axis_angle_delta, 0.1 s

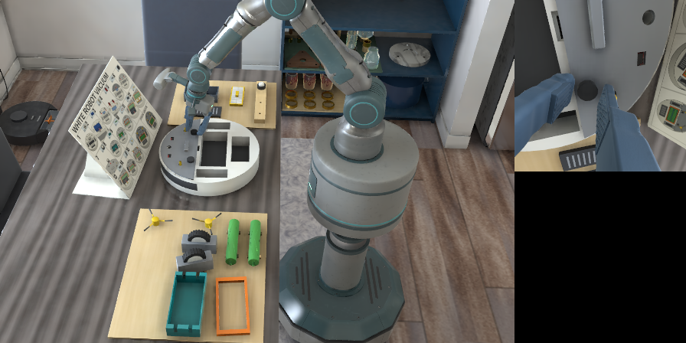R 570 -117 855, 19 -8 -98, 91 -36 20, 31. Base. Camera 338 1475 2103, 0 -74 -67, -100 -2 2

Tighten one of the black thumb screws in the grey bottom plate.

position: 0.2 0.5 0.0; rotation: 0.01 -0.01 1.00 24.7
base: 0.0 0.0 0.0
